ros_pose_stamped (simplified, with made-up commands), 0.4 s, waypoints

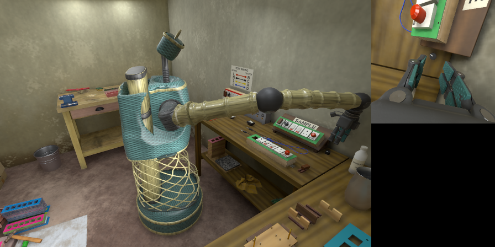R 976 -385 852, -6 13 -99, 92 38 -1, 42. Base. Camera 87 -1261 1444, 5 89 -44, 100 -8 -4
pose: {position: {x: 0.9757, y: -0.3852, z: 0.8521}, orientation: {x: -0.555, y: -0.829, z: -0.038, w: 0.063}}
gripper: {position: 0.0424}
base: {forward: 0.0000, left: 0.0000, turn_left: 0.000}

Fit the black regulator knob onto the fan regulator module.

pose: {position: {x: 0.9718, y: -0.3839, z: 0.7664}, orientation: {x: -0.555, y: -0.829, z: -0.039, w: 0.059}}
base: {forward: 0.0001, left: 0.0000, turn_left: 0.000}
